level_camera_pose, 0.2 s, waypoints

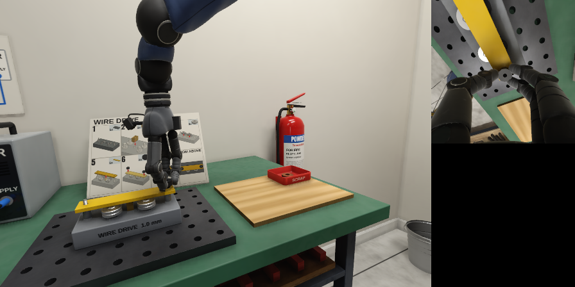R -132 169 479, 0 100 0, 13 0 99, 17, tips 0 -20 175, 15 21 178, -15 20 177. Base. Camera 266, -1 18 98, 100 6 0
R467542370500600500513500599017t500500500i500500500m500500500 B500500500

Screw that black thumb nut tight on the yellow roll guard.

R467542370500600500522500597003t500519491i500484494m500486494
